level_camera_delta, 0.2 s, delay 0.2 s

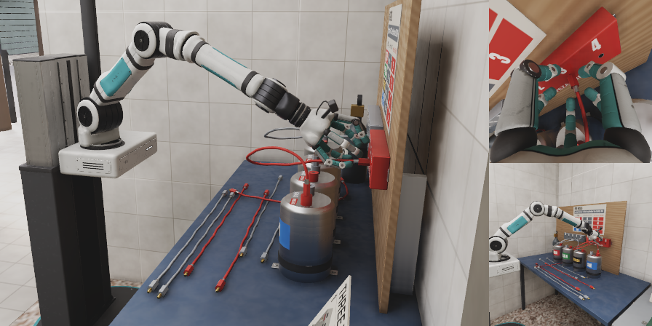R 276 318 1134, 84 53 -13, -51 84 18, 56, tips 0 -38 147, 33 -11 147, 20 28 146, -20 28 147, -33 -11 147. Base. Camera 635, 0 29 96, 100 0 0

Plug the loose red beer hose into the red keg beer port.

R452437515497497503498t500503499i500500500m500501500r500500500l500500500 B500500500
